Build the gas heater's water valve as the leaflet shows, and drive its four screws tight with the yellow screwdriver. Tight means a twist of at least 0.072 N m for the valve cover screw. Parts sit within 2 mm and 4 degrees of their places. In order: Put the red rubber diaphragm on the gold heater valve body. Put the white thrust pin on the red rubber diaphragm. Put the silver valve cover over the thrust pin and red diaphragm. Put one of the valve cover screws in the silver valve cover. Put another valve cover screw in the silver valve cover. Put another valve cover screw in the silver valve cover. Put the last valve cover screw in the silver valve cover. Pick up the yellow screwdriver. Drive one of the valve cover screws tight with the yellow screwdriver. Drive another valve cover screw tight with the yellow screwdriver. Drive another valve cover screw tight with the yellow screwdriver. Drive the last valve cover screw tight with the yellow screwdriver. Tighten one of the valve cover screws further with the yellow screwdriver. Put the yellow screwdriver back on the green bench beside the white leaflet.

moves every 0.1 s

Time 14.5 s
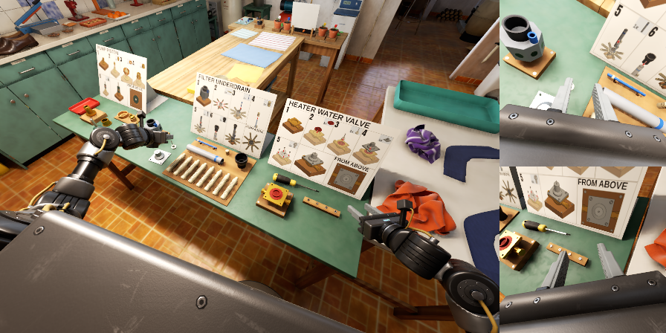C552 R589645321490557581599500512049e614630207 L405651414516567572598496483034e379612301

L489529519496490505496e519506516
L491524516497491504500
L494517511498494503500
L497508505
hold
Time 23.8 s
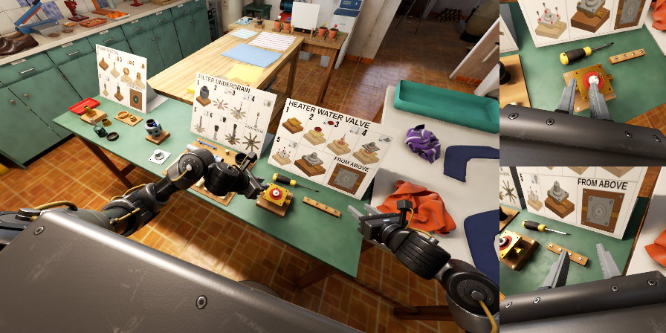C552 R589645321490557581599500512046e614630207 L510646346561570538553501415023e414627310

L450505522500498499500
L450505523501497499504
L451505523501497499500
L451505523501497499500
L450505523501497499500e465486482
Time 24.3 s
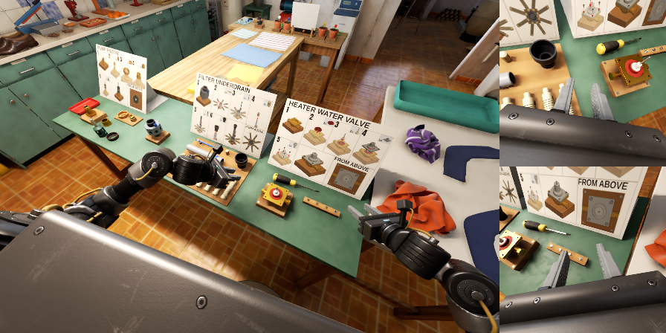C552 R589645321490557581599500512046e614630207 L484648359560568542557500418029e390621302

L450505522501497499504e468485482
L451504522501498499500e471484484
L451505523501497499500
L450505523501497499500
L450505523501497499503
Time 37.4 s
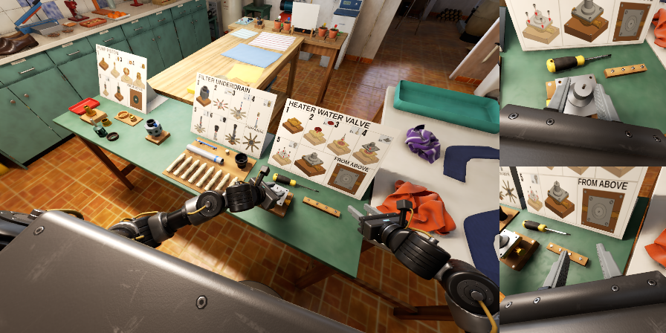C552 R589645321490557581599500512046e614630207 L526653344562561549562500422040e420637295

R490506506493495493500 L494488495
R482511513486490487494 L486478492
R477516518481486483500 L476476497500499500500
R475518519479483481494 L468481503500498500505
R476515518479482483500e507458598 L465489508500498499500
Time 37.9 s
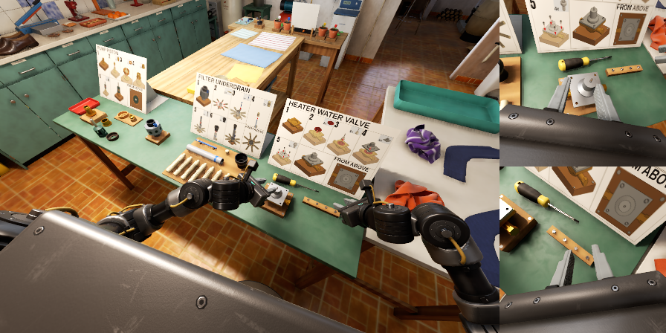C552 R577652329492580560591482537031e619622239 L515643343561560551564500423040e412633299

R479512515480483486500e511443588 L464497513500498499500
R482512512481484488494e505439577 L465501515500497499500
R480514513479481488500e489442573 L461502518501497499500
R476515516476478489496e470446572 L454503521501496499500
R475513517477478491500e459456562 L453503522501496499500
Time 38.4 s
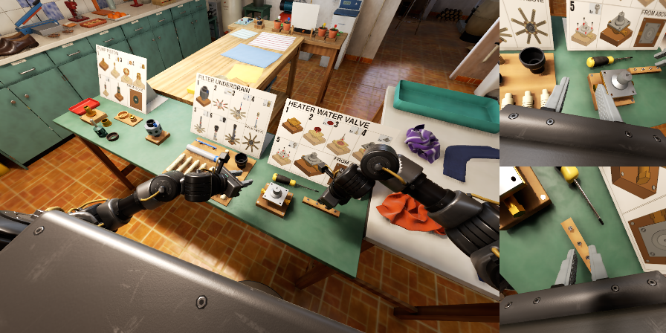C552 R566660338497597523568485572021e616594281 L493644352559559555568500427045e392624298

R477511514480480493500e455467549 L458503519501497499504
R482508511484484495500e458475537 L467502515501497499500
R488506508488488497500e464480527 L477501510
R493503505493493499500e477488515 L487500506501499500497
R497501502497497500503e491495505
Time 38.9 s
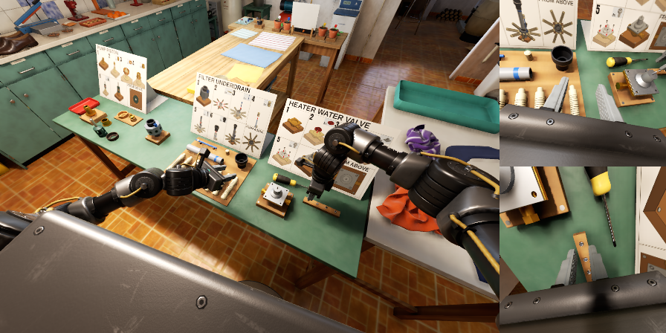C552 R559664342500600500549500587021e597581299 L480645359558557558570500429046e379616295

hold
R501500499500500500496
R501500500
hold
hold
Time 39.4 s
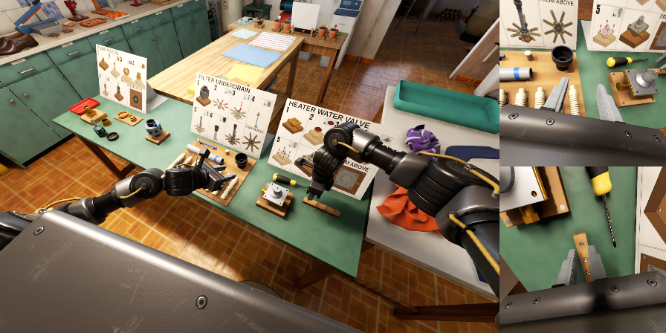C552 R559664342500600500548500588019e597580299 L480645359558557558570500429046e379616294

hold
hold
R499510499e499501500
R497519499e496503500
R498519500e494501502
R499515501e497497501
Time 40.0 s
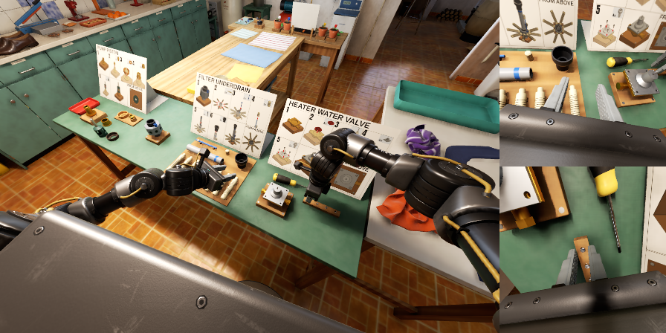C552 R558670342500600499548500588019e595581300 L480645359558557558570500429046e379616294

R500508500
hold
R500500500
R500500500500500500481
R500500500
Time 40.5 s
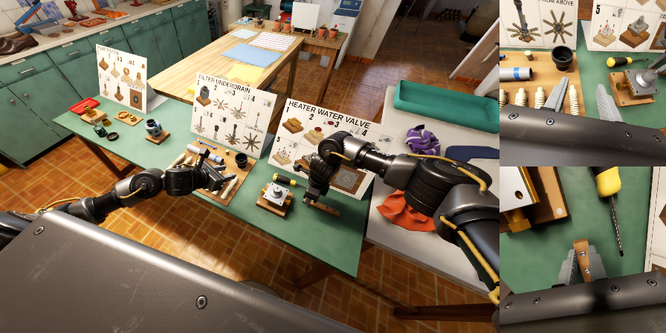C552 R558672342500600500548500588019e594581300 L480645359558557558570500429046e379616294

hold
hold
hold
hold
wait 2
R500490500e503489502
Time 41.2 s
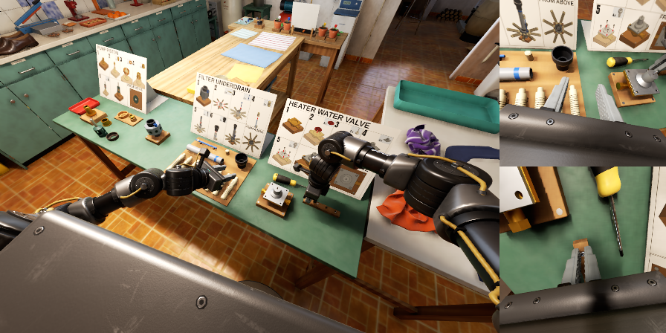C552 R558671342500600500548500588008e594581300 L480645359558557558570500429046e379616294

R498479500e504478505
R489470502e498469509
R478469503e487468512
R467473506500500500500e474470515
R460479507e467472514
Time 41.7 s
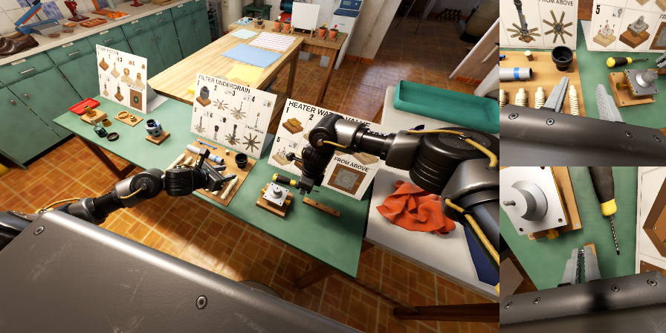C552 R547657344500600500548500588008e590566305 L480645359558557558570500429046e379617294

R462484506e465476513
R469489505e471484508
R480499504e479494504
R491508502e487503502
R497508501e495505500
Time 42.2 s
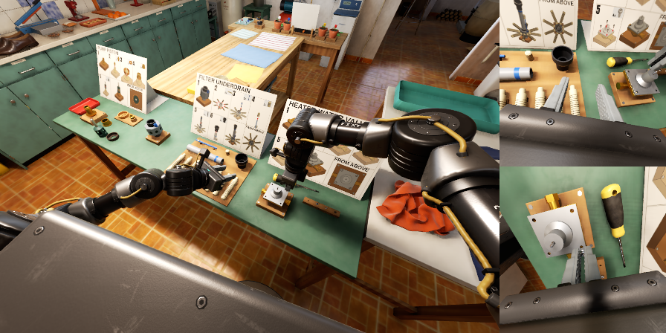C552 R536655346500600500548500587008e576560309 L480645359558557558570500429046e379617294

Re499504500
R500500500
hold
hold
R499501500
R499503500
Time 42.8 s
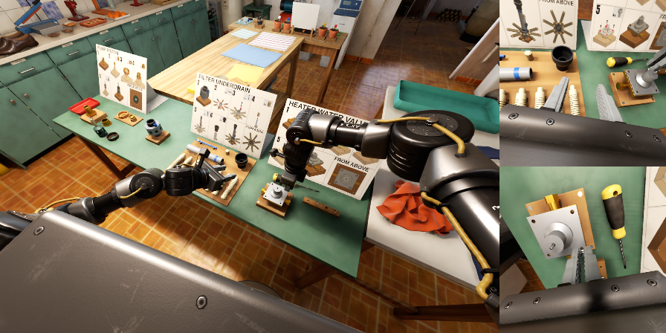C552 R535656347500600500548500588008e576561309 L480645359558557558570500429046e379616294

R499505500
R500506500
R500506500
R500505500
R500504500
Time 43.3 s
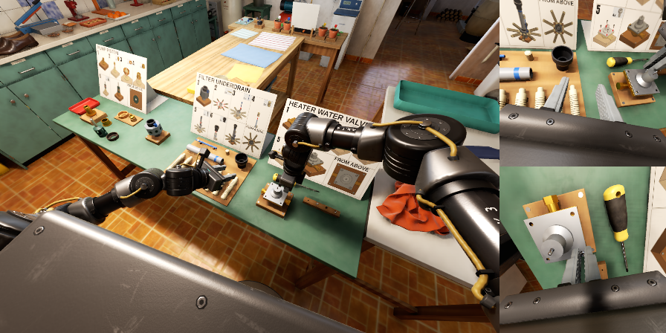C552 R535659347500600500548500588008e575563309 L480645359558557558570500429046e379616294

R500500500
hold
hold
hold
hold
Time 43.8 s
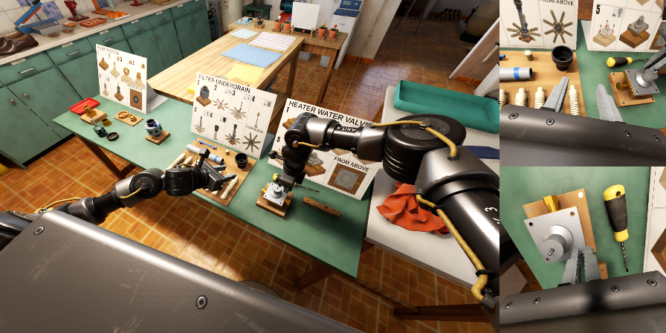C552 R535659347500600500548500588008e575563309 L480645359558557558570500429046e379616294

hold
R500500500500500500514
R500500500500500500506
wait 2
R501497499
R505488498
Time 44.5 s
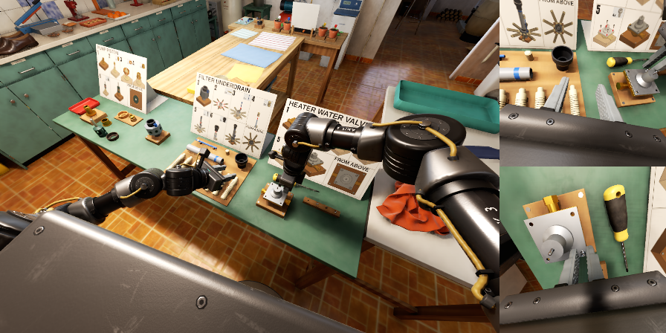C552 R535658346500600500548500588014e575562309 L480645359558557558570500429046e379616294

R512483497
R527493493
R539508489500500500503
R544515488
R543516489500500500504
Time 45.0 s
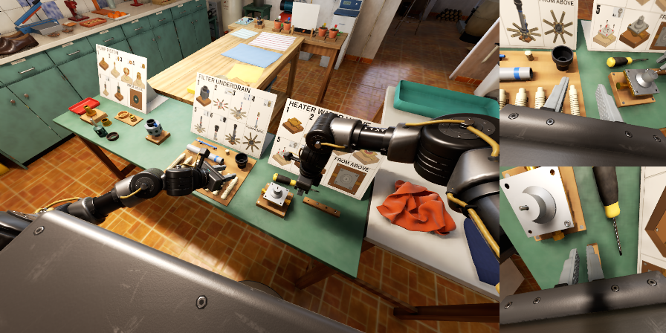C552 R550658342500600500548500588015e590561306 L480645359558557558570500429046e379616294

R538513490
R531510491
R524508493
R518506495
R510504497
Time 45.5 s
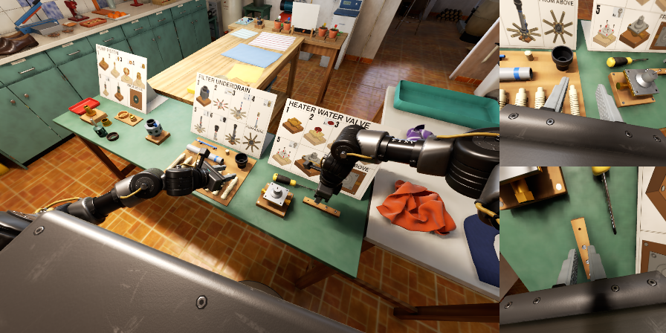C552 R565663338500600500548499587018e602563301 L480645359558557558570500429046e379616294

hold
hold
R499501500
R500509500
R500517500
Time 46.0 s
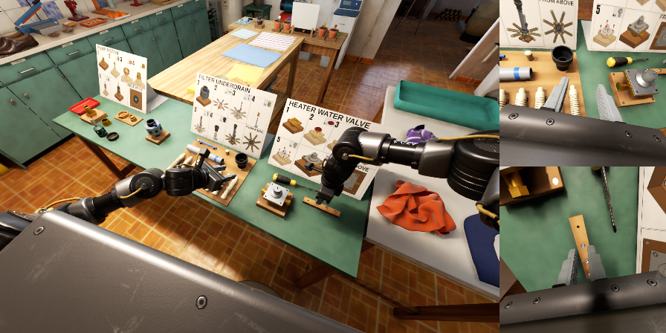C552 R566665338500600500548500588018e603565300 L480645359558557558570500429046e379616294

R500519500
R500515500
R500508500
R500503500
hold
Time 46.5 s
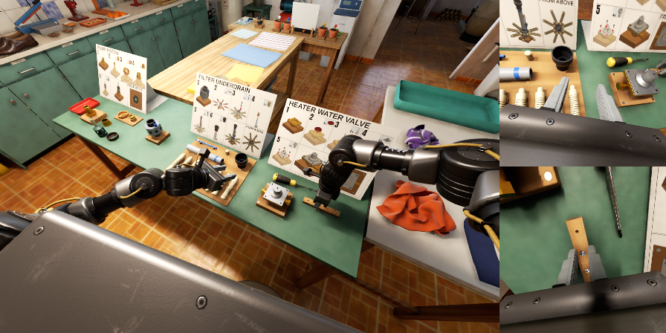C552 R566672338500600500548500588018e601569300 L480645359558557558570500429046e379616294

R500500500500500500482
hold
hold
hold
hold
hold
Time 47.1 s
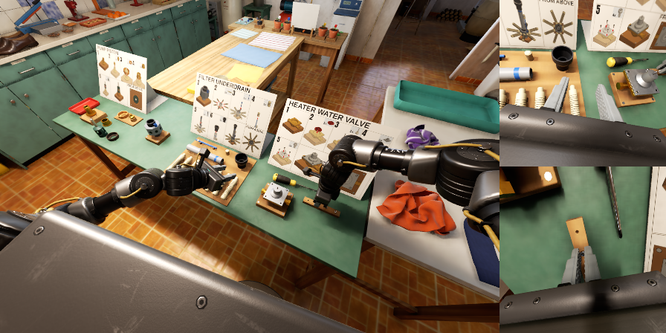C552 R566672338500600500548500588008e601569300 L480645359558557558570500429046e379616294

R500489500
R498477499
R486471498
R470473496
R457478494
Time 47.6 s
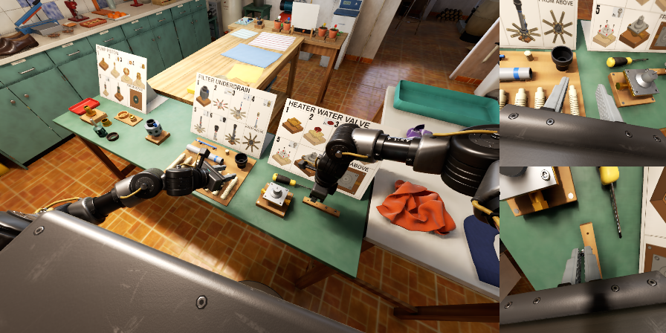C552 R559661337500600501548499588008e599562302 L480645359558557558570500429046e379616295

R451484493499500500500
R450487494
R451488494
R456490493
R463493494
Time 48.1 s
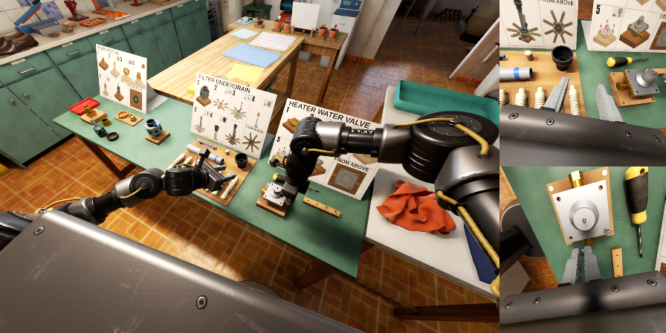C552 R532653334500600500548500588008e583560308 L480645359558557558570500429046e379616294

R476502497
R488510499
R496508499
R500503500
hold
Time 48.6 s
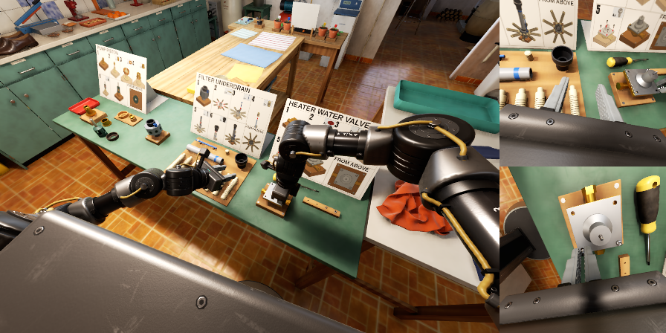C552 R527656333500600500548500588008e577562309 L480645359558557558570500429046e379616294

hold
hold
R500502499
R501503499
R501505500
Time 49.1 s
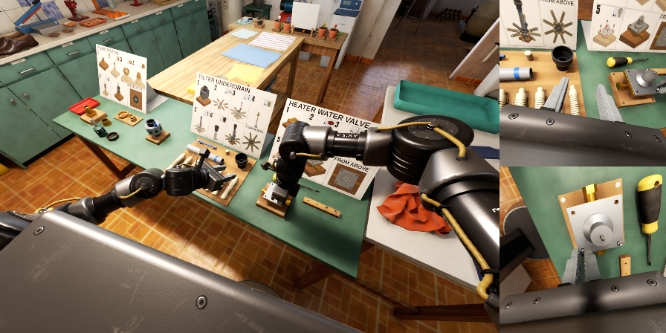C552 R527657333500600500548500588008e577563309 L480645359558557558570500429046e379616294

R501505500
R500505500
R500505500
R500504500
R500500500
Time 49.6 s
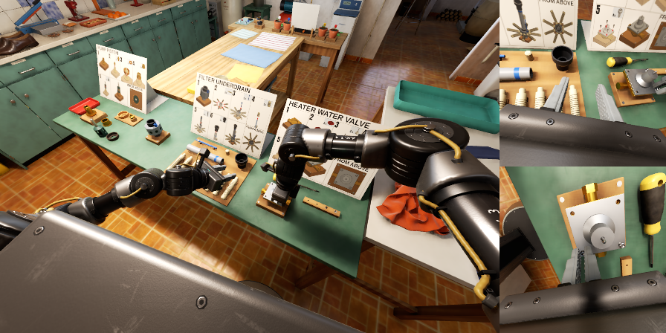C552 R528659333500600500548500587008e577564309 L480645359558557558570500429046e379616295

hold
hold
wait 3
R500500500500500500514
R500500500500500500506
hold
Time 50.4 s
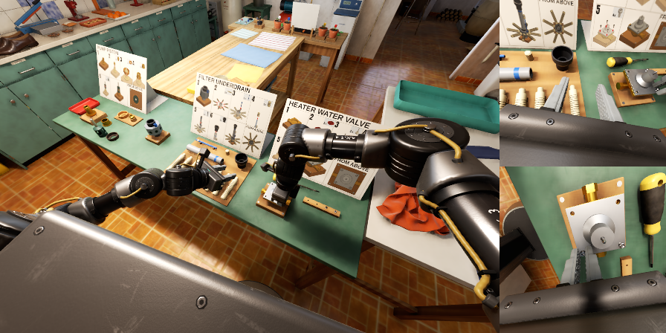C552 R527659333500600500548500587016e577564309 L480645359558557558570500429046e379616294

hold
R501497500
R506488500
R514482500
R530491500
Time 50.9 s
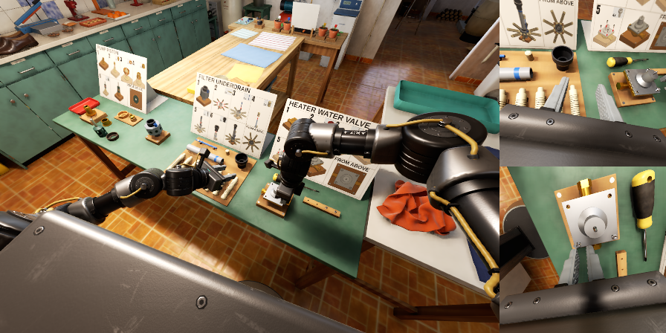C552 R530654333500600500548500588014e580561308 L480645359558557558570500429046e379616294

R543505501500500500505
R551512501
R552512501500500500504
R550512501
R547511500
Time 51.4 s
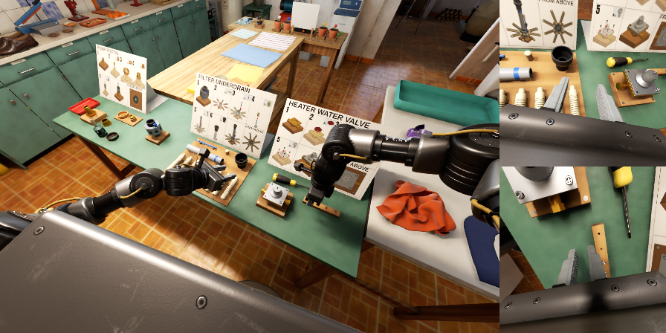C552 R558660333500600500548500588018e599562302 L480645359558557558570500429046e379616294

R542510500
R536508501
R529507501
R521505500
R511502500
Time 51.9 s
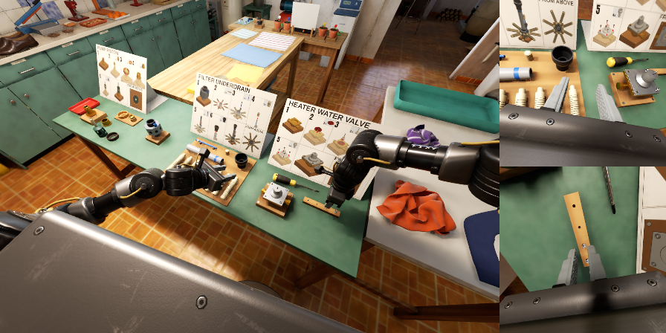C552 R573663333500600500548500588018e610563296 L480645359558557558570500429046e379616294

R503500500
R500500500500500500500
hold
R500502500
R500510500
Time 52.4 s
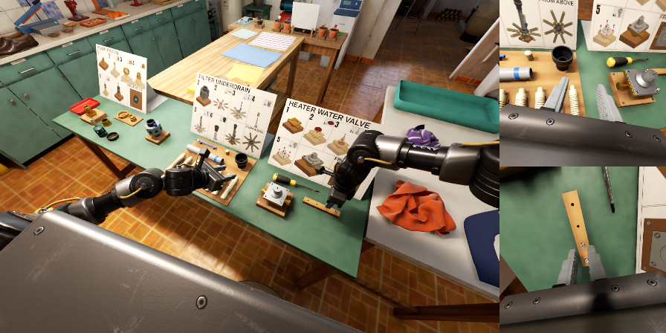C552 R574664334500600500548500588018e611564296 L480645359558557558570500429046e379616294

R500518500
R500519500
R499515500
R499508500
hold
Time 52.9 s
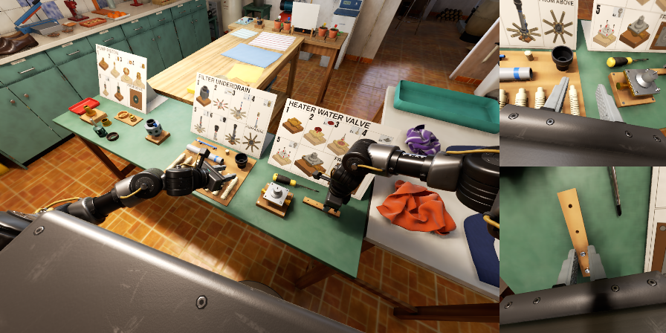C552 R574672334500600500548500588018e609569296 L480645359558557558570500429046e379616294

hold
R500499500500500500482
hold
hold
hold
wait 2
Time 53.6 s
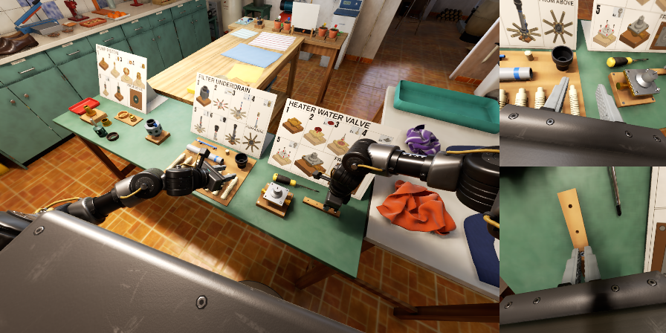C552 R574671334500600500548500588008e609569296 L480645359558557558570500429046e379616294

R500489499
R498478500
R488470505
R475469510
R463472514
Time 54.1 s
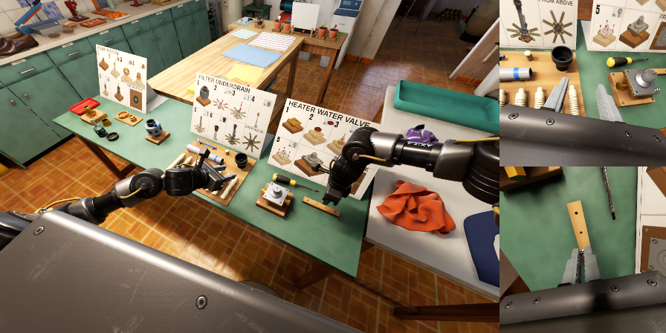C552 R568660336500600500548500588008e607562299 L480645359558557558570500429046e379616295

R456477517
R454481518
R453482518
R453484517e454488514
R451486518e448484513
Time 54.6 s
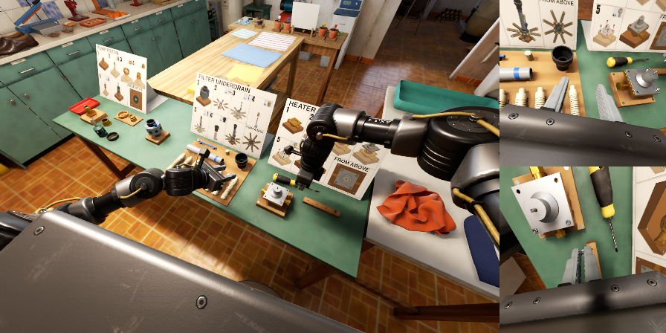C552 R544650345500600500548500588008e585556308 L480645359558557558570500429046e379616294

R452491518e446489510
R453497518
R462508515
R473517510
R486520506
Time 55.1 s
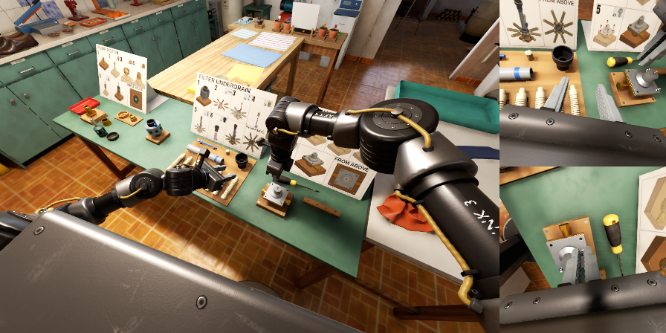C552 R523651353500600499548501588008e559557311 L480645359558557558570500429046e380616294

R495518502
R500511500
hold
hold
hold
R500500500
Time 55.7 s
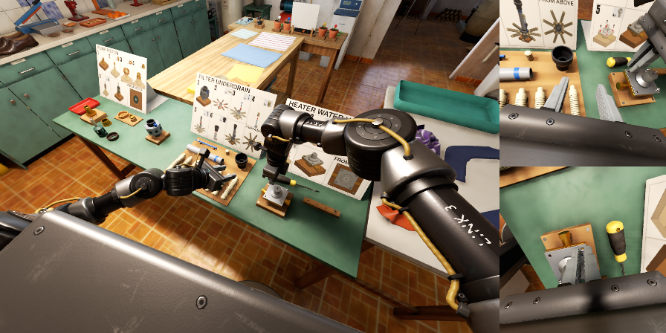C552 R521656354500600500548500588008e556561310 L480645359558557558570500429046e379616294

R500501500
R499503500
R499505500
R500506500
R501505500
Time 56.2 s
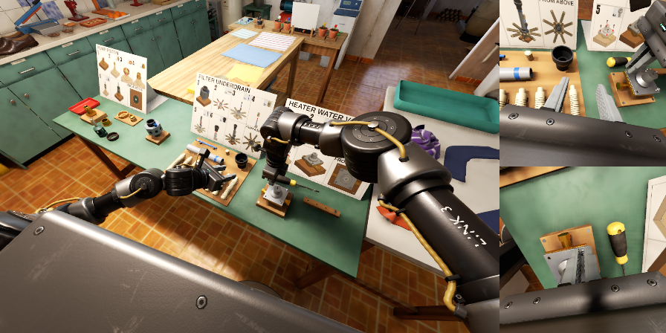C552 R521658354500600500548500588008e555562310 L480645359558557558570500429046e379616294

R501505499
R500500500
hold
hold
hold
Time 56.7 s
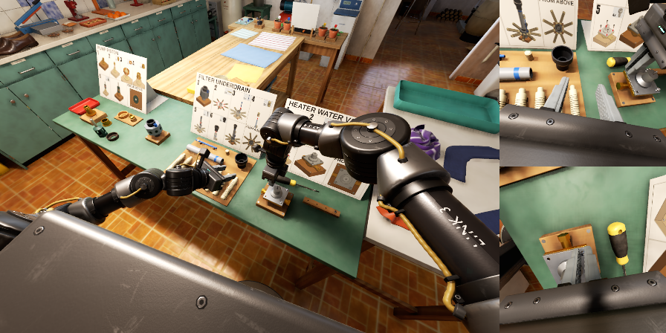C552 R521658354500600500548500588008e555563310 L480645359558557558570500429046e379616294

hold
hold
R500500500500500500514
R500500500500500500506
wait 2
R501499500
R503490501
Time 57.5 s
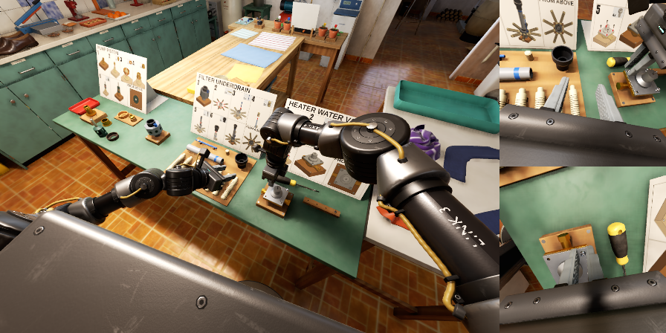C552 R521658354500600500548500588014e555563310 L480645359558557558570500429046e379616294

R505478504500500500505
R518477505
R535484504
R547493496
R551500486
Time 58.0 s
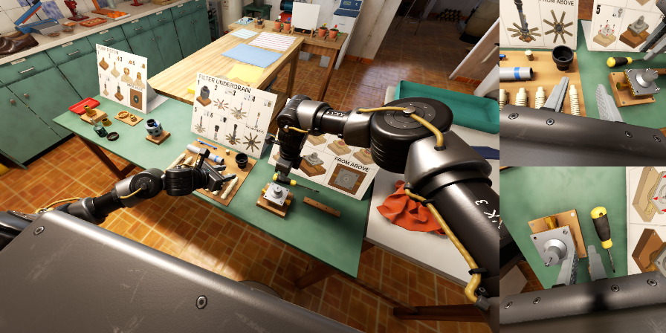C552 R535650355500600500548500588019e569556310 L480645359558557558570500429046e380616294

R549506479
R548509476
R545512475
R545514475
R544515475
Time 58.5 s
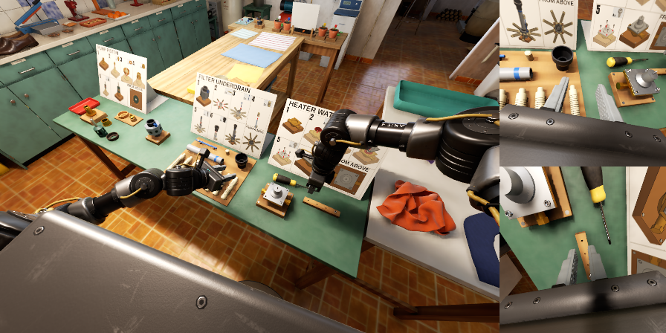C552 R559655343500600500548500588019e596556304 L480645359558557558570500429046e379616294

R543516475
R539515476
R533512480
R527509484
R520507488
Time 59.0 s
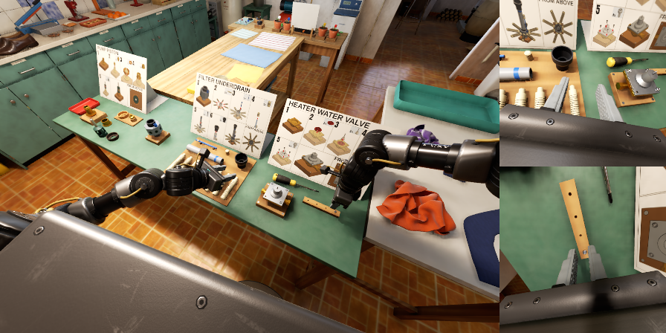C552 R579662331500600500548500588019e614560295 L480645359558557558570500429046e379616294

R512504493
hold
R501500500
R500500500
hold
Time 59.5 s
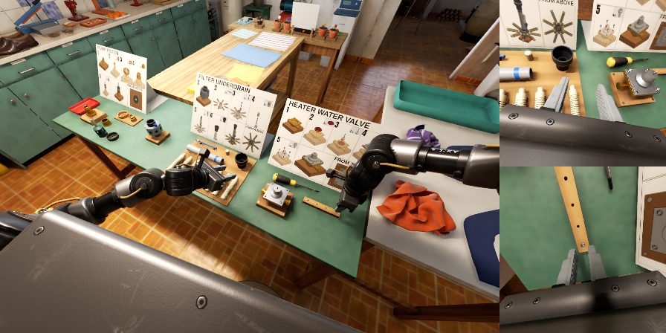C552 R582663329500600500548500588019e617560293 L480645359558557558570500429046e379616294

R500507500
R500517500
R500520500
R500517500
R500511500
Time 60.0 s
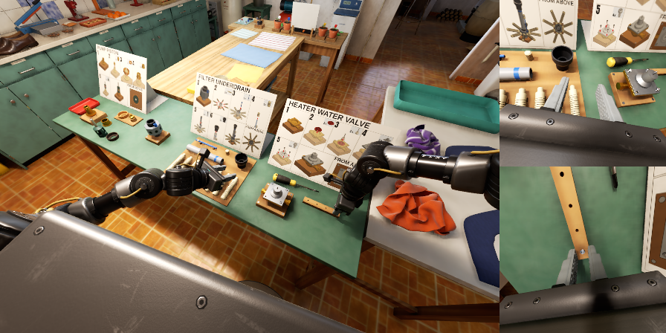C552 R582670329500600500548500588019e615565293 L480645359558557558570500429046e379616294

hold
hold
R499499499500500500481
hold
R500500500
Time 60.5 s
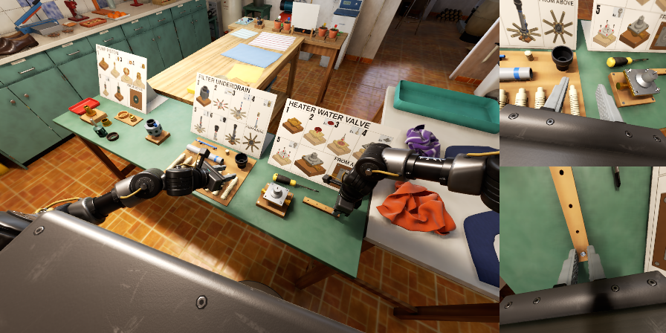C552 R582671329500600500548500588009e615566293 L480645359558557558570500429046e379616294

hold
hold
hold
R500489500
R498478500
R486472500
